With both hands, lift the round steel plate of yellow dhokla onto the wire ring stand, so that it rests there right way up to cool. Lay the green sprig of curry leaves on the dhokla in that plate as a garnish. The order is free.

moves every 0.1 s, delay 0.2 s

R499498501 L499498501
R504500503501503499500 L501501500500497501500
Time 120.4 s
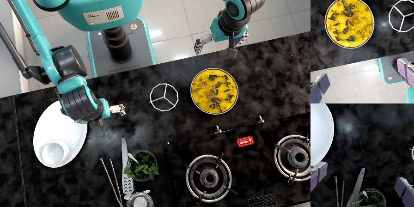C580 R455699272500600500598500521116e412599362 L550682326500600500402500479116e490587408

R512503506502508499500 L505505498501493502500
R522507510503514498500 L510511496502488503500
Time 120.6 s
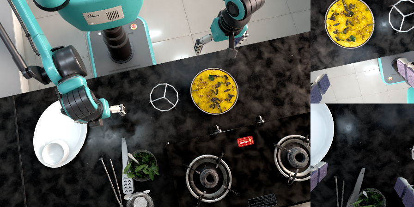C580 R455699272500600500598500521116e412599362 L550682326500600500402500479116e490587408

R531509513504519497500 L515516495503483504500
R536511515504522496500 L519518494503480504500
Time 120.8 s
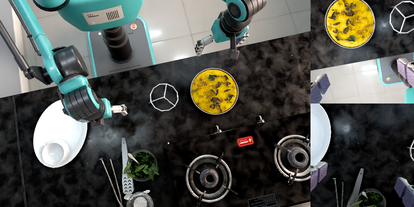C580 R458700273501600502599499514116e414600361 L551684326498600501404498473116e492588406

R538511516504523496500 L519519494503479504500
R537511517505523496500 L519519493503479504500
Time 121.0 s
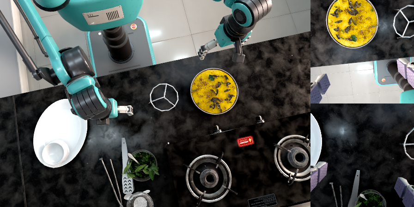C580 R463702275503600503600497505116e415600360 L554686325496600502406497465116e494588404

R537511517505523496500 L518519493503479505500
R537511516505524496500 L519520493503479505500
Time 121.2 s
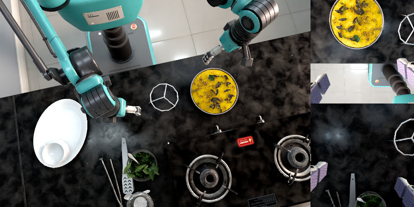C580 R469704277505600505599495491116e417601360 L557690323493600503412496453116e498590400

R538511516505524496500 L519520493503479505500
R538511516505524496500 L519519493503479505500
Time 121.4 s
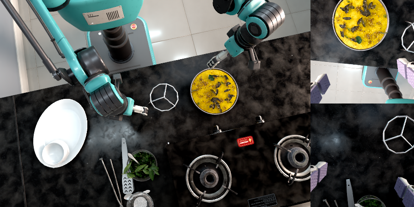C580 R476706280508599507597494477116e419603359 L560693322490599504418494443116e502592396

R538511516505523496500 L519519493503479505500
R538512516505523495500 L518519493504479505500
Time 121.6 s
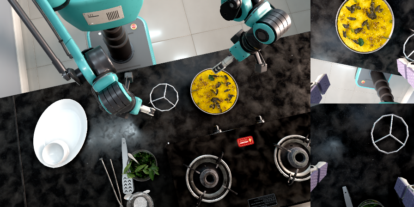C580 R482708282511599509593493463116e421604358 L564697321486599504426493433116e506595392

R538512516505523495500 L519520493503479504500
R538512516505524495500 L518521492503479504500
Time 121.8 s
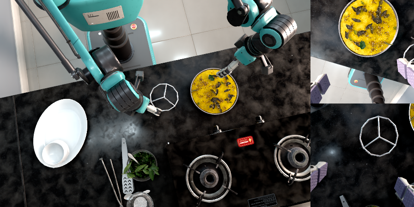C580 R489710285514598510587492451116e424605358 L567701319483598505435492424116e511598389

R537513516505524496500 L519521493503479504500
R537514517505524496500 L519522493503478505500
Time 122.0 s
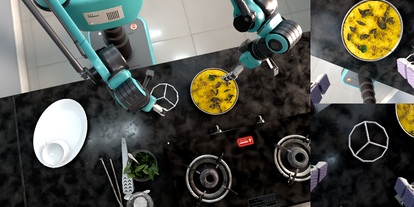C580 R496713287518598510579491439116e426606358 L570704318479598504445492417116e515601386

R538515516505523496500 L519523493503479505500
R538517516505523496500 L519525492503479505500
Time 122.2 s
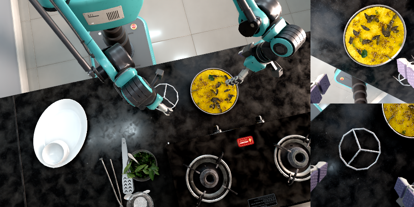C580 R502715290522597510569492428116e429608358 L574708316476597503457493410116e519605384

R538518516505523496500 L519526492503479505500
R537519516505524496500 L518528492503479505500
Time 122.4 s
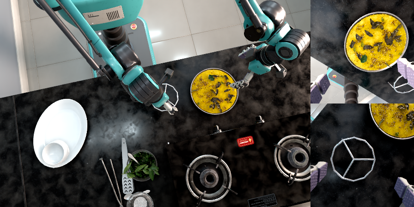C580 R509718293525596509559493419116e431609358 L577713315473596502468493405116e523609381

R537520515505524496500 L518528493503479505500
R537521516505524495500 L519530493503479504500
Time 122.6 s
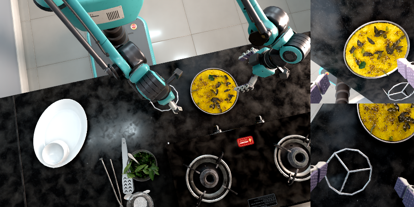C580 R515722295528596509547494412116e434611358 L581717313470595500481494402116e527614379

R537523516504523496500 L519530493503479504500
R534521515504521496500 L517528493503481504500
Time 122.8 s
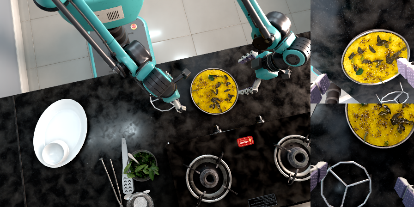C580 R522725297531595507534496406116e437614358 L584722312467594498493496400116e531619377

R528518512503517497500 L514524495502484503500
R518512508502512497500 L509516497501489502500
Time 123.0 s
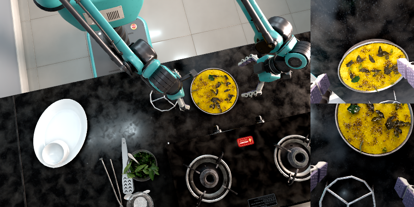C580 R528729300534594505521498402116e441616358 L587728311465594496505498400116e535624376

R509505504501506498500
R502500502
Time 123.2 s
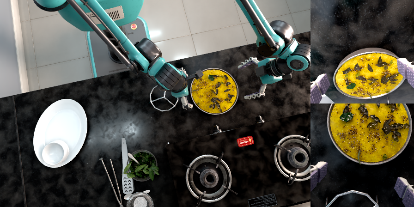C580 R533733302536593503511499401116e444619358 L590732310463593494515500401116e538629375

hold
hold
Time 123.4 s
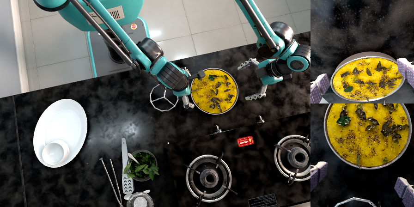C580 R535734302537593502507500400116e445620358 L591734309463593493518500402116e540631374

hold
hold
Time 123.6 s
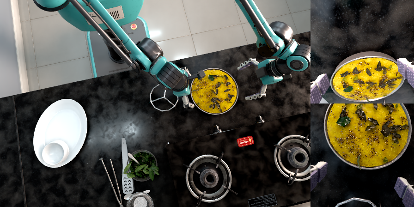C580 R535734302538593503507500400116e445620358 L591734309463593493518500402116e540631374

hold
R498497501 L498496501
hold
R498497501
hold
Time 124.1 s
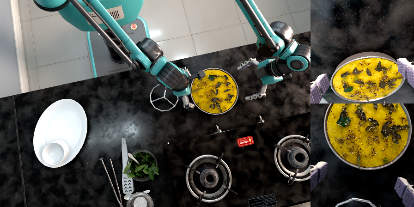C580 R535734302538593503507500400116e445620358 L591734309463593493518500402116e540631374

hold
R500505501 L498505501
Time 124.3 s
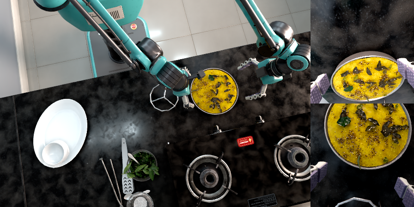C580 R535734302538593503507500400116e445620358 L590733310463593493518500402116e539631374

R501513502 L497513501
R503522502 L496522501
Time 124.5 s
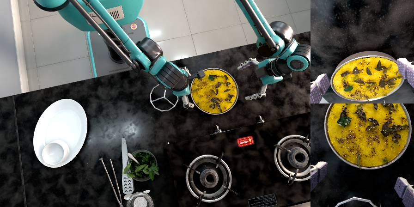C580 R535734302538593503507500400116e445620358 L590734310463593493518500402116e539631374

R504526502 L496526500
R504527501 L495527500
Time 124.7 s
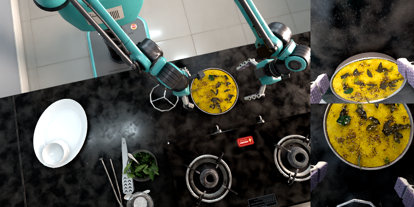C580 R535736303538593503507500400116e446621358 L590736310463593493518500402116e540632374

R505524502 L493524500
R507518502 L491517500
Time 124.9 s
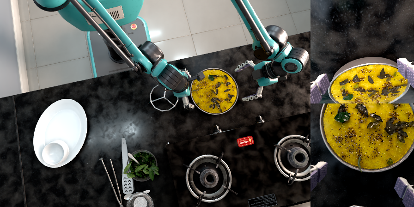C580 R536741303538593503507500400116e447624357 L590741310463593493518500402116e541634373

R508511503 L489510500
R506504502 L491504500
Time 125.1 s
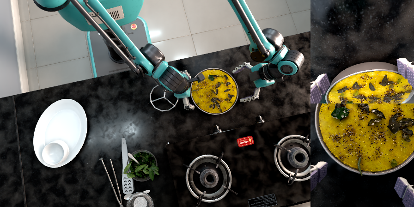C580 R537746303538593503507500400116e449627356 L589746309463593493518500402116e541636372

R503500502
hold
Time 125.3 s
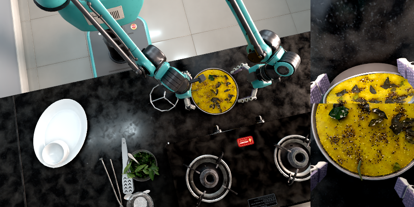C580 R538748303538593503507500400116e451629355 L587747309463593493518500402116e541637372

R500499501500500500474 L499498501500500500474
hold
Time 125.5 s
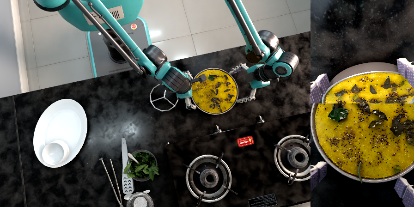C580 R539748303538593503507500400116e451630355 L586748309463593493518500402116e541637372

R499498500
hold
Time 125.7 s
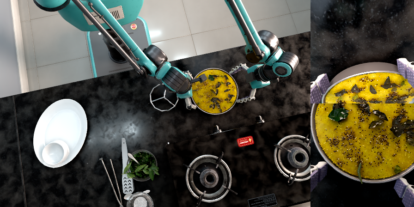C580 R539748303537593503507500400110e451630355 L586748309463593493518500402113e541637372

hold
hold
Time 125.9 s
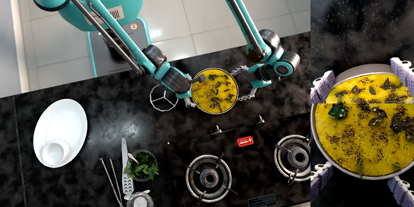C580 R538748303537593503508500400096e451630355 L588747310464593493519499402096e541637372

L493499499
R504494501500500499493 L493494499500501501494
R504487501500500499504 L493488499
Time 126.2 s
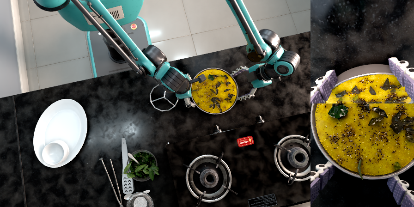C580 R538748303537593503508500400095e451629355 L588747310464593493519499402095e541637372

R504477502 L492477499
R504469503 L492469500
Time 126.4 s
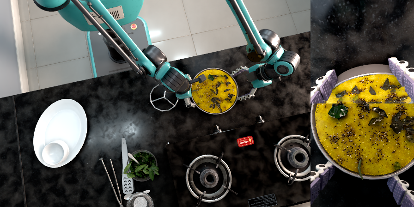C580 R538747303536593503508500400095e451629355 L588747310464593493519499402094e541637372

R504465503 L492464500
R505465503500501498504 L492465500
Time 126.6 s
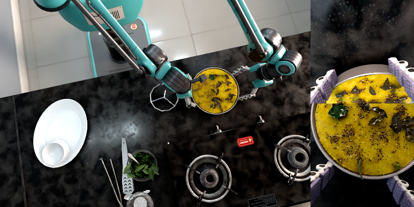C580 R538744303536593503508500400094e450628356 L588744309464593493519500402093e540635372

R505471502 L493470499
R505477502 L492477499
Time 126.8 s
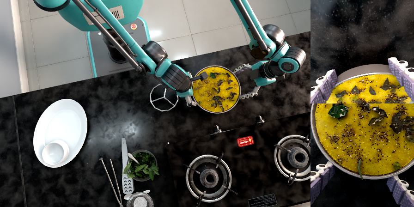C580 R538738303536593503508500400094e448625357 L588738310465593493519500402093e539632374

R505485502 L492485499
hold
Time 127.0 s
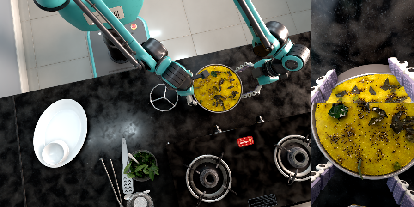C580 R538734303536593503508500400094e447622358 L588734310465593493519500402093e538629374

hold
hold
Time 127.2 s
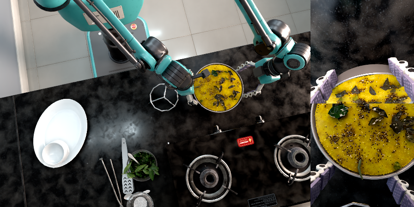C580 R538732303536593503508500400094e446620359 L588732310465593493519500402093e537628375

hold
hold
hold
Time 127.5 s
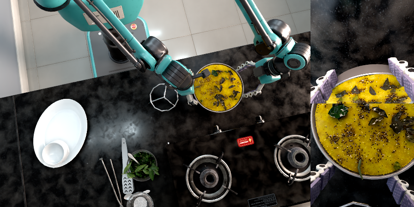C580 R538731303536593503508500400094e446620359 L588731310465593493519500402093e537627375

R498497502 L486497499
R490496501 L478496498
R478495499 L466494496
R467494497 L455493494
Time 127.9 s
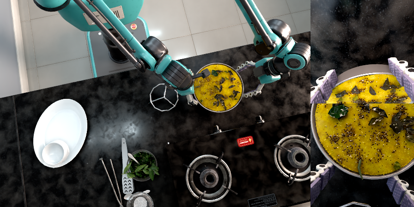C580 R538731303536593503508500400094e446620359 L588731310465593493519500402093e537627375

R456494496 L443493493
R447494495 L435494492
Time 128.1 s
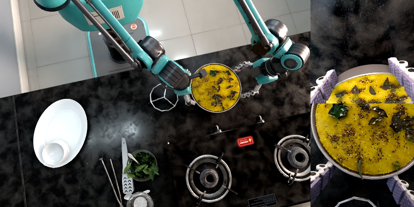C580 R534731302536593503508500400094e444618359 L584731309465593493519499402093e535625375

R441495494 L429495491
R438496494 L425496491
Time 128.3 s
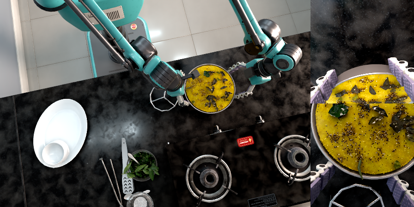C580 R527731301536593503508500400094e440615359 L577730308465593493519499402093e532621375

R437499494 L424498491
R437500494 L425499491
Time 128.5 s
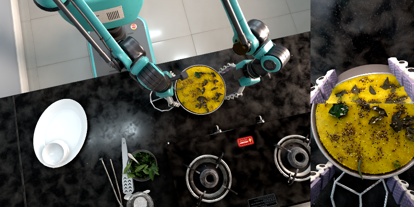C580 R516730300537593503508500400094e436612359 L567730307465593493519499402093e527617375

R442502494 L430501491
R450504495 L437503492
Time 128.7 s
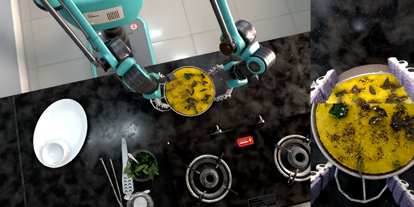C580 R505730299537593503508500400094e431609358 L555730305465593493519499402093e522613374

R463509497 L451509494
R477514499 L464513496
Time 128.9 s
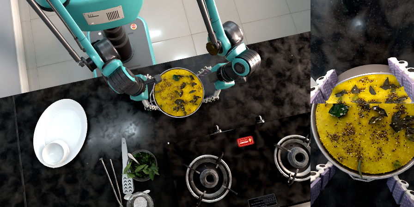C580 R494730297537593503507500400094e426606358 L544730304465593493519500402093e517611374

R490515500 L477514498
R498512501 L486512499
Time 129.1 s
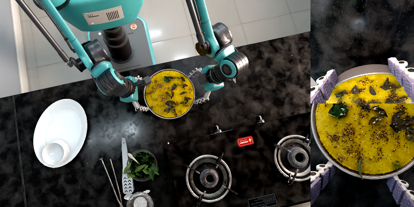C580 R486732296537593503507500400094e423606357 L536732303465593493519500402093e514610373

R502507502 L490507500
hold
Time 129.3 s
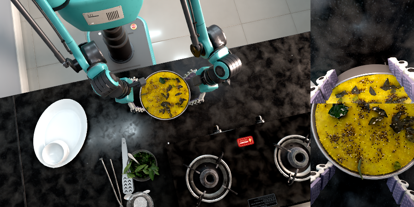C580 R483735296537593503507500400094e423607355 L533735303465593493518500402093e513611371

hold
hold
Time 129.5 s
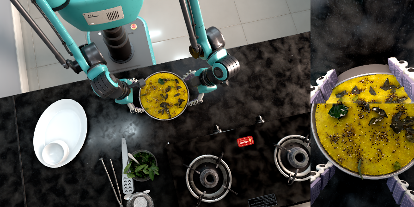C580 R483737296536593502507500400094e423608354 L533737302464593493518500402093e514612370

hold
R503499501 L494499500
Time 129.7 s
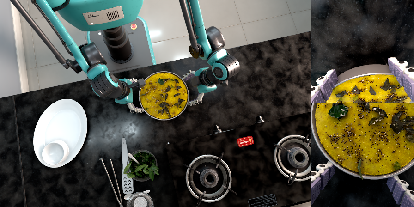C580 R482737296536593502507500400094e423608354 L533737303464593493518500402093e514612370

R501499501500500499510 L496499500500501501510
R498499501500500499504 L499499500500501501505
R494499500500500499521 L503499501500500501523
R486496498 L511495503
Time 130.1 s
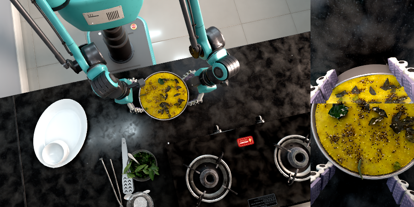C580 R482737296536593502507500400094e423608354 L533737303464593493518500402093e514612370

R480491495499500499503 L518487507
R477479487495500499500 L520472513
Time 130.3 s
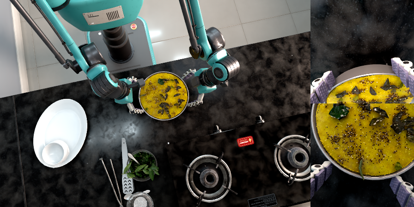C580 R482737296537593503507500400105e423608354 L533737302464593493518500402101e514612370

R477469478490499498480 L518457520
R478467466484499498500 L515447525
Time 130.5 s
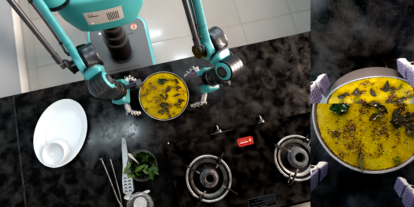C580 R479736295537593502507500400115e421607354 L536736303463593493518500402116e515612371

R480472459480499497486 L512445526
R483482454478499497500 L509453521
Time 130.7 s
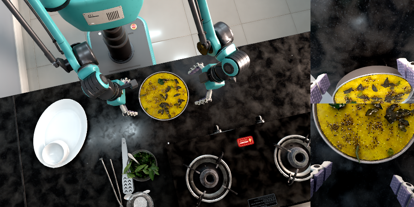C580 R476732292538593498508495400097e418604356 L539730306463593493518500402116e515609375

R486490452478499496485 L507465515
R487495451477499496500 L504479509
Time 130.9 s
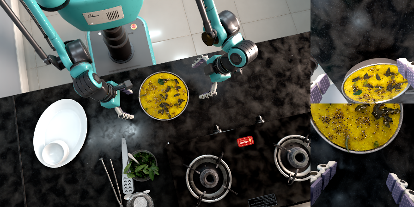C580 R472727286539591489509485402085e415602358 L541721310463593493518500402116e513604381

R488498451477499496485
R488498452477499497500
